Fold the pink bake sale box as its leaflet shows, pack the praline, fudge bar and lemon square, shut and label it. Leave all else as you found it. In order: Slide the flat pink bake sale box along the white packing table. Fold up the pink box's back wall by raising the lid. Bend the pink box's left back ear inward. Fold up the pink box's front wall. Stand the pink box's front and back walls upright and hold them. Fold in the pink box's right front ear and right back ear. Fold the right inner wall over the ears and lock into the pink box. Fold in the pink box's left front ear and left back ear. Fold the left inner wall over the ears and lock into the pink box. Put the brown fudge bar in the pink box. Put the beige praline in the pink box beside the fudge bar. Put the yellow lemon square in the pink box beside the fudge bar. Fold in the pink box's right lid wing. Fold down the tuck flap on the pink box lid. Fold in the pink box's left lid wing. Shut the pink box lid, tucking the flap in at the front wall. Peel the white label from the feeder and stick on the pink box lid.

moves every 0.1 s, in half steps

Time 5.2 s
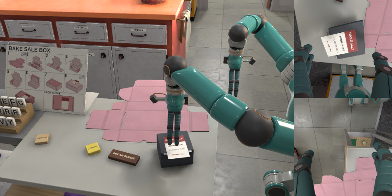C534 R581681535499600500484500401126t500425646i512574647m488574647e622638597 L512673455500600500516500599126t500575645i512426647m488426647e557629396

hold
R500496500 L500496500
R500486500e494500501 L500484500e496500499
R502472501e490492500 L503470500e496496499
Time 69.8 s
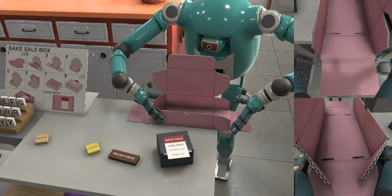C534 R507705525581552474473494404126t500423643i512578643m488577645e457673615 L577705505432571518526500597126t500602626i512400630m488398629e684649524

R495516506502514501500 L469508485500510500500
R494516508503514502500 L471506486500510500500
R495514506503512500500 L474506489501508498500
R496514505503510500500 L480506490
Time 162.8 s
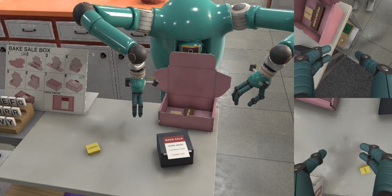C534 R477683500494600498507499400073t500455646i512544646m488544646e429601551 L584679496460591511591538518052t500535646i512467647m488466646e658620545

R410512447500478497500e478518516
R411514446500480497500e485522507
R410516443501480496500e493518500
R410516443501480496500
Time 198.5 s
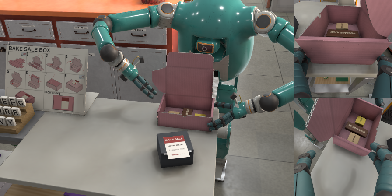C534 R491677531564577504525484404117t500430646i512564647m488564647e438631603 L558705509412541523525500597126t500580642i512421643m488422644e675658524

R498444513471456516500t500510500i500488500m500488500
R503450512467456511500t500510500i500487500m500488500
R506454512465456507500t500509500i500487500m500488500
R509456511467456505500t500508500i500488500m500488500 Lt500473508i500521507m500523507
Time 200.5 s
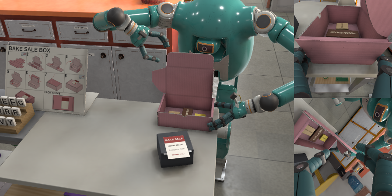C534 R506641540575566502552439560057t500462646i512536647m488536646e438630605 L558705509412541523525500597126t500581642i512421643m488422644e675658524

hold
R500498500498500499500
hold
hold
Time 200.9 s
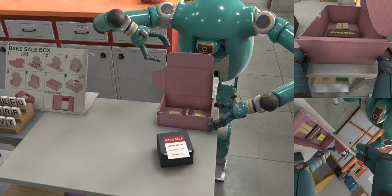C534 R507641540576565503550439562057t500462646i512536647m488536646e438631604 L558705509412541523525500597126t500581642i512421643m488422644e675658524

Lt500487505i500511504m500511504
Lt500500501i500500501m500500501
Lt500501499i500498499m500498499
Lt500502498i500497498m500497498
Lt500502497i500497497m500497497
Lt500509494i500492494m500492494
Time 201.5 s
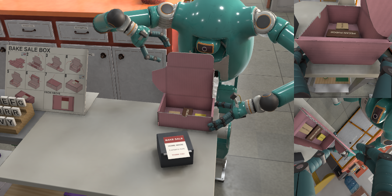C534 R507641540576565503550439562057t500462646i512536647m488536646e438631604 L558706509412541522525500597126t500585639i512417640m488418642e675658524

Lt500509494i500490494m500491494
Lt500506496i500494496
Li500498499
hold
L497500500
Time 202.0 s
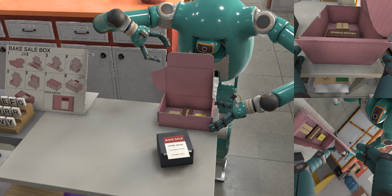C534 R507641540576565503550439562057t500462646i512536647m488536646e438631604 L558705509412541522525500597126t500592634i512409636m488410636e675658524

L494500501500498500500
L490500503502498501500
L488502503
L490502503
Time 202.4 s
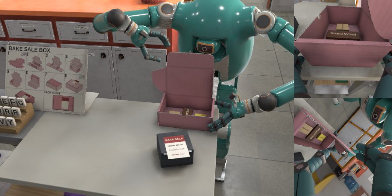C534 R507641540576565503550439562057t500462646i512536647m488536646e438631604 L556706510411541522524500597126t500592634i512410636m488410636e674659524

L494500501
hold
hold
hold
Lt500495504i500505504m500505504
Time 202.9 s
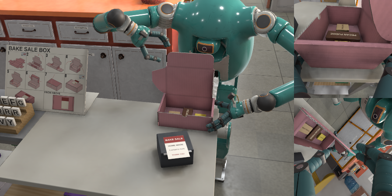C534 R507641540576565503550439562057t500462646i512536647m488536646e438631604 L555706510411541522524500597126t500592634i512410636m488410636e673659523

hold
Lt500494504i500505504m500506504
Lt500494504i500506504m500506504
Lt500495504i500501500m500506504
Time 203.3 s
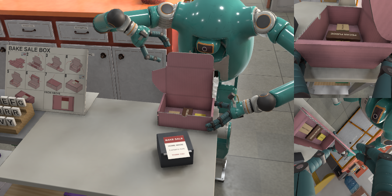C534 R507641540576565503550439562057t500462646i512536647m488536646e438631604 L555706510411540522524500597126t500586639i512414640m488417641e673659523

Lt500500499i500500499m500505503
Lt500501499
L500500500500498500500t500491504i500507504m500506502
Lt500484508i500513507m500512505
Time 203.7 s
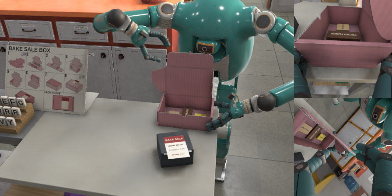C534 R507641540576565503550439562057t500462646i512536647m488536646e438631604 L555706510411541521523500597126t500584640i512417640m488420643e673659523

Lt500478509i500517508m500516506
Lm500517506
Li500513505
hold
Lm500517506
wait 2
R506508499
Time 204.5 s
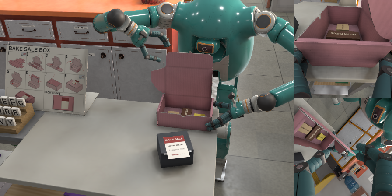C534 R507641540576565503550439562057t500462646i512536647m488536646e438631604 L555706510411540521523500597126t500582641i512419642m488421643e674659524

R516518499501500498500
R524530500504500498500
R532538501507502497500
R530536499511508495500
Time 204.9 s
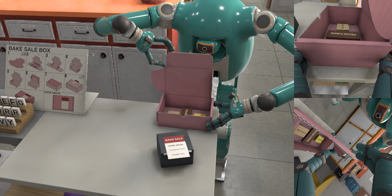C534 R513647540577564504549436559057t500462646i512536647m488536646e438634603 L555706510411540521523500597126t500582641i512419642m488421643e674659524

R524528498516516492500
R514520498523528489500
R505512496527534487500 Lt500482507m500518506
R499506494528538485500e490490537
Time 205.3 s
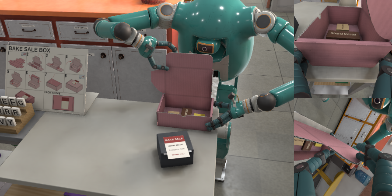C534 R515651540582558500553425540057t500462646i512536647m488536646e438636606 L555706510411540521523500597126t500582641i512419642m488421643e674659524

R496504492529540487500
R496502492529538487500
R496504492529538487500
R494506491528540488500
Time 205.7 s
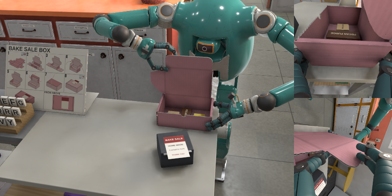C534 R515651537585551487552415507057t500463646i512536647m488538647e436633613 L555706510411540521523500597126t500582641i512420642m488421644e673659524

R493508493530540489500
R490512493532540493500m500497500
R487516493532540496500m500496500 Lt500483507i500510505m500519507
R486520492535538503500t500496500m500495500
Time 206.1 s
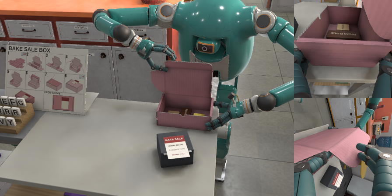C534 R513653535581552473544415471054t500467645i512536647m488541647e435629619 L555705510411540522524500597126t500582641i512419642m488421644e673659523

R487526493536534511500m500493500
R491530491536524518500t500492501m500492499e502476480
R495532494536514526500t500492501m500491499
R497530493531504532500m500490499
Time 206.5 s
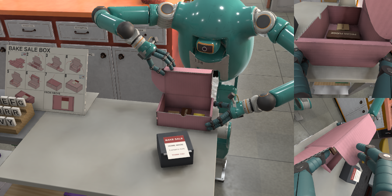C534 R511658533570567475548430447059t500462646i512536647m488541647e436625615 L555706510411540522524500597126t500582641i512419642m488421644e673659523

R499530494527496534500t500496500m500490499
R500524497519492528500t500503500i500498500m500497500
R500518500510492520500t500508499i500495499m500497499
R499510502505494511500
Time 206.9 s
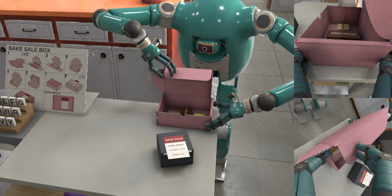C534 R511663533556582488562449441055t500465645i512537646m488537646e438624604 L555706510411541522524500597126t500583641i512419642m488422644e673659523

hold
Rm500499500
Ri500496500m500500501
R500504500502500501500t500499500m500501500
R499500502498504496500t500497500i500498500
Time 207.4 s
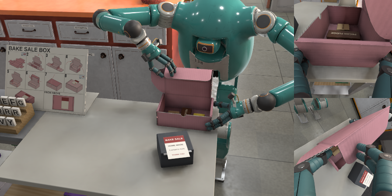C534 R511663533556582488562449441053t500467645i512537646m488537646e439624603 L555706510411541522524500597126t500583641i512419642m488422644e673659523

R499492502492506487500t500494500i500500501m500501500 Li500510504m500520506
R498482506482504477500t500493500i500502500m500501500
R497474508473498469500
R496472509466488468500t500496501i500502500
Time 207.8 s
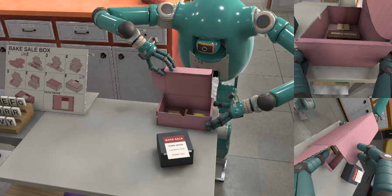C534 R511658534570567476550430449061t500461645i512538646m488540646e436625613 L555706510411540522524500597126t500583641i512420642m488422644e673659523

R493470510461478472500t500497501
R481468513462474480500e496504539
R467466515471476489500t500501500
R456468517487484498500t500501500
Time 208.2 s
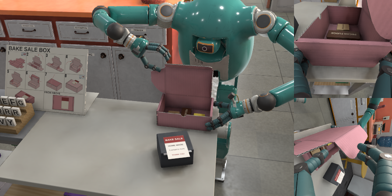C534 R507652536581552474546415474063t500459646i512539647m488539646e435626622 L555706510411540521523500597126t500583641i512420642m488422644e673659524

R450478518503494507500
R458496517521510512500
R471512513534522515500
R481524513543530516500
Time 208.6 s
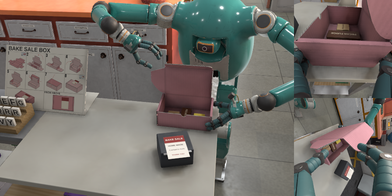C534 R498650540576561477550423462063t500459646i512539647m488539646e435622626 L555706510411540521523500597126t500583641i512420642m488422644e673659524

R483528513547534517500
R485528511547536517500
R486526509544534514500
R491520506533524512500 Lt500483507i500508504m500521507
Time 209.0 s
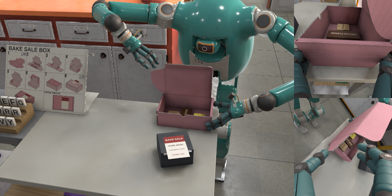C534 R494657542562577484543450425062t500460646i512539647m488539646e436620624 L555706510411540521523500597126t500583641i512420642m488422644e673659524

R495514504521516508500
R498508503512508504500
R499502502
R500500500500500500500
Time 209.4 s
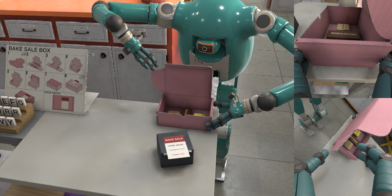C534 R493659543559580487540457419062t500460646i512539647m488539646e436620622 L555706510411540521523500597126t500583641i512419642m488422644e673659524

hold
hold
R507506497
R514516495
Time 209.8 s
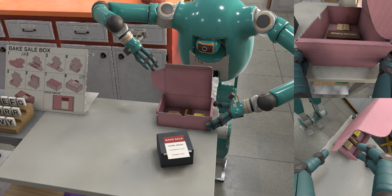C534 R494660543559580487540457419062t500460646i512539647m488539646e436620622 L555706510411541521523500597126t500583641i512419642m488422644e674659524

R523532492502498501500e503508482
R529542491502496501500
R531542491497492500500
R529536491494486498500
